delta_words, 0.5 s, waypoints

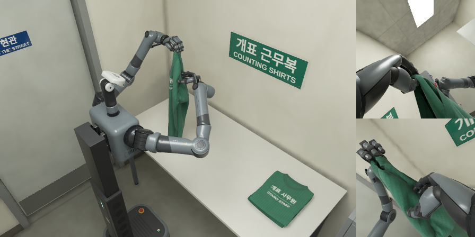R -17 995 1524, -92 16 35, 35 1 94, 51, tips 17 13 123, 27 80 125, 6 81 124, -16 81 121. L -35 843 1573, 52 49 -70, -29 87 39, 0, tips 17 -45 120, 25 -60 124, 6 -59 124, -13 -55 121. Base. Camera 1668, -2 65 76, 100 4 0

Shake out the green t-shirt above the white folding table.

R left 3 away 2 close 10t501511499i499494500m500497500r501494500 L right 0t503481491i499516494m500507497r500500500
